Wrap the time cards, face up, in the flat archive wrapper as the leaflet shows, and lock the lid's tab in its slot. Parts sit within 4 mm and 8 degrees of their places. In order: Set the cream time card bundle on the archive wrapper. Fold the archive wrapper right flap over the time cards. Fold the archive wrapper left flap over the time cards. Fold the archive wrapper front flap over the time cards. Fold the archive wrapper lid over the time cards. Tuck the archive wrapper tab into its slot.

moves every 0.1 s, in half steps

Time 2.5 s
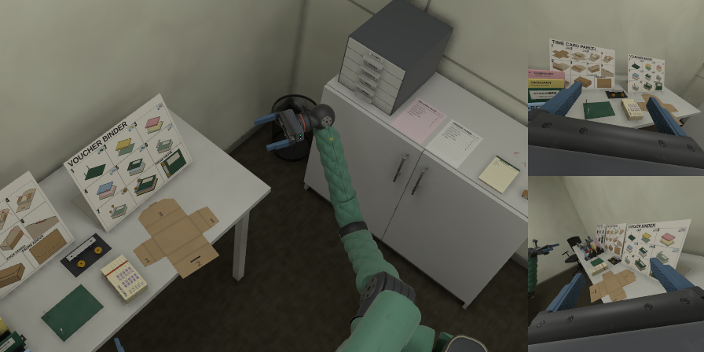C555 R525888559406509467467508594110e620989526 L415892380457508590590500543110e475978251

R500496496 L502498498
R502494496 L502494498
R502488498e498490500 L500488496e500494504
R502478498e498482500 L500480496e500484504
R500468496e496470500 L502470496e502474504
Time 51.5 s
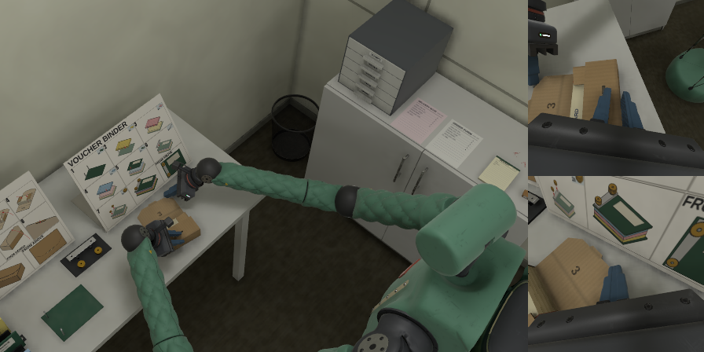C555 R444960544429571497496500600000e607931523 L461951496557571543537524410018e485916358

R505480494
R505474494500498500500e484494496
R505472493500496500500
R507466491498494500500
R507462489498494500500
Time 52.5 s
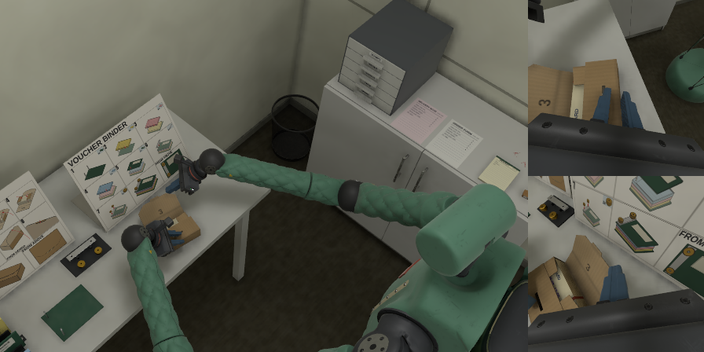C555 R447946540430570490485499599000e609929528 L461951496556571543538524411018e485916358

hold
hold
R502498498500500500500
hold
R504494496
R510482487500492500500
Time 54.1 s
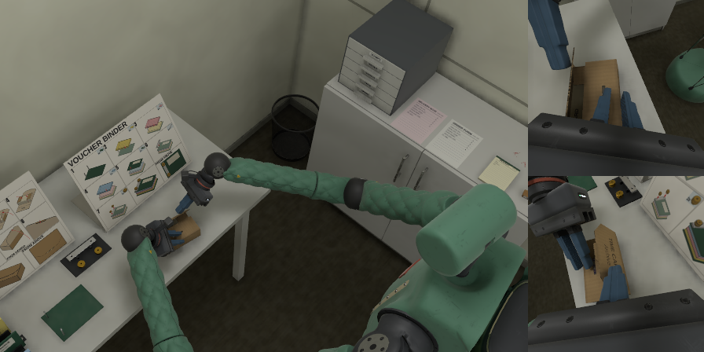C555 R458942515442571460443500582000e614929530 L461951496556571543538524411018e485916358

hold
R502498498
hold
hold
R488482513504498496530
R475468525507498491500
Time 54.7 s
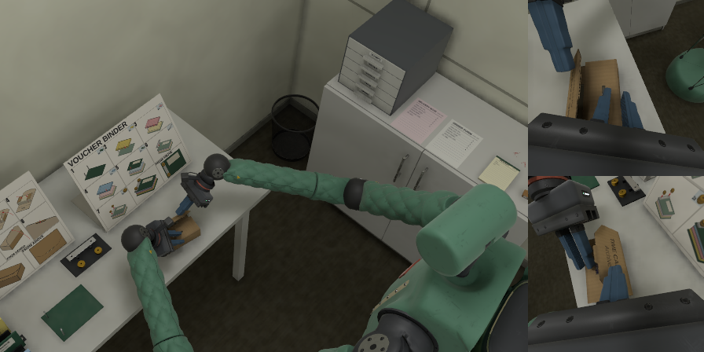C555 R457942515443572460443500582000e613928531 L461951496556571543538524411018e485916358

R462456534509498489500
R460460534510498487500e423442501
R456464531510498487500
R452472529510500487500
R453490521
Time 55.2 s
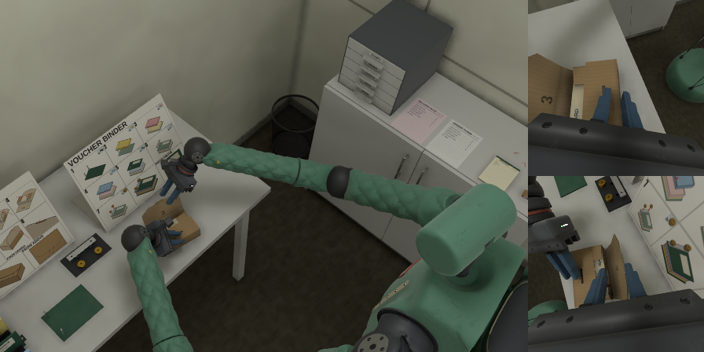C555 R445933523452581465441500581030e596914533 L461951496556571543538524411018e485916358

R458500513502500496500
R475504505
hold
hold
hold
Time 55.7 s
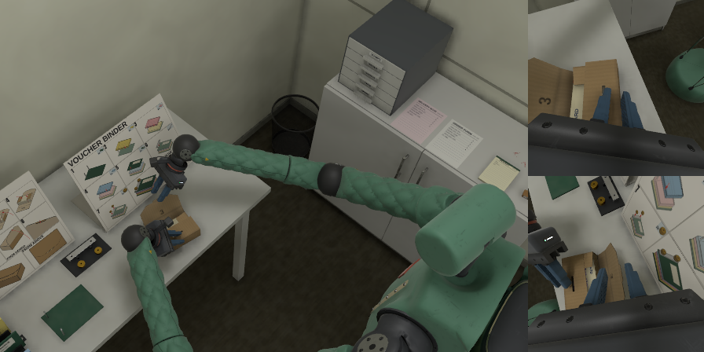C555 R439934525454582466441500581030e590909531 L461951496556571543538524411018e485916358

R500510504
R497522508
R497524506502500500500
R502516502
R502510500
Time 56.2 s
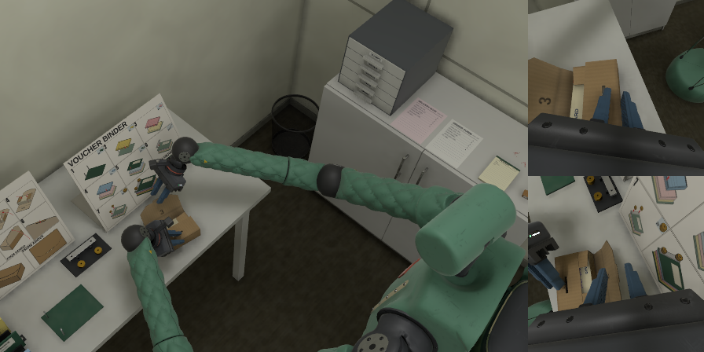C555 R438939526454582467441500581030e589910530 L461951496556571543538524411018e485916358

R504506500
hold
hold
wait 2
R502496500500500502470
hold
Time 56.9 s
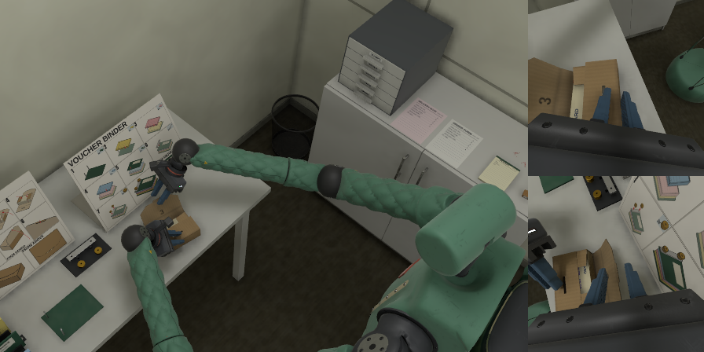C555 R438940526454582467441499581030e590910530 L461951496556571543538524411018e485916358

hold
hold
hold
hold
hold
hold
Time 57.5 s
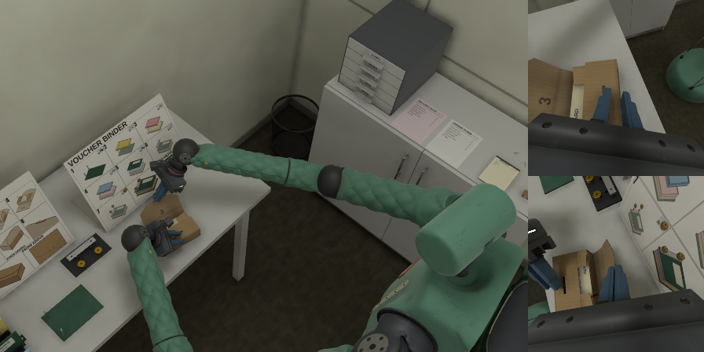C555 R438940526453582467441499581000e590910530 L461951496556571543538524411018e485916358

R499502506513500510500
R497508510526500519500e509516495
R497512512531500524500
R497514512531500524500
R495516511533500524500
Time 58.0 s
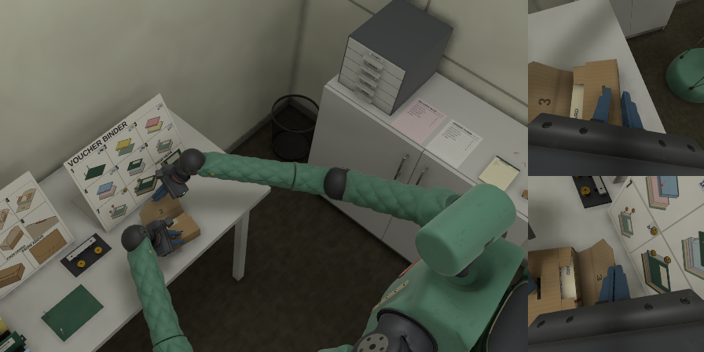C555 R437943529439578486444470577000e596915531 L461951496556571543538524411018e485916358

R495516509533500524500
R497518510531500524500
R497518508531500524500
R497518508531500524500
R499518506532500522500
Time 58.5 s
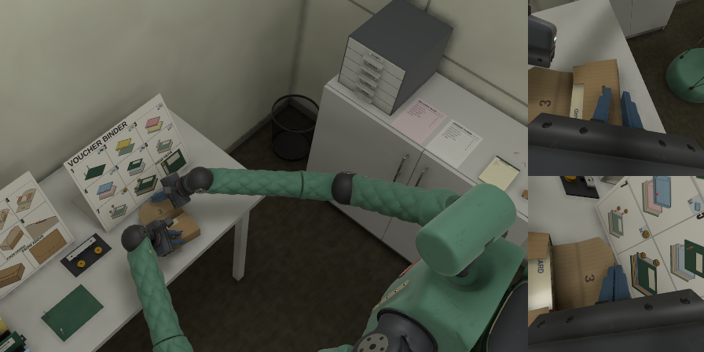C555 R435948531424564507454438564000e603921531 L461951496556571543538524411018e485916358

R502512502519500514500
hold
hold
R502498500500500500500
hold
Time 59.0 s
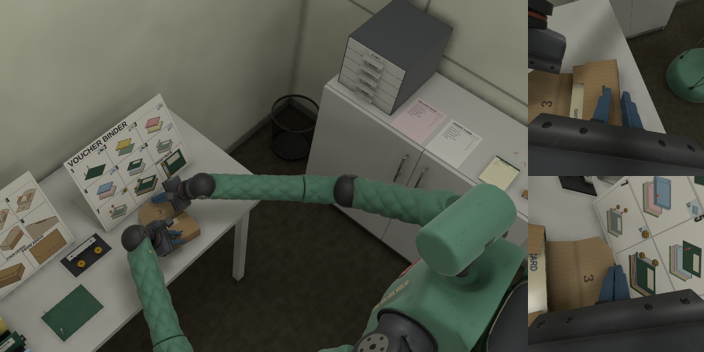C555 R435949532421560511457433560000e605924530 L461951496556571543538524411018e485916358

hold
R507482493496500498515
R513466489493500495500
R521450492483504490500
R528448505471510487500e487486507
